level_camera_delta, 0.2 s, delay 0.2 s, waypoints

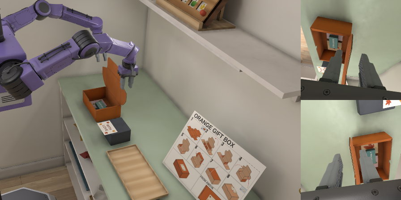R -49 840 1475, -5 99 10, -88 0 -48, 35. L -216 845 1781, 23 88 -41, 88 0 48, 35. Base. Camera 1874, 5 53 85, 100 -9 0

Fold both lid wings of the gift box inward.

R501500501500500500500 L501501501500500500500 B500500500
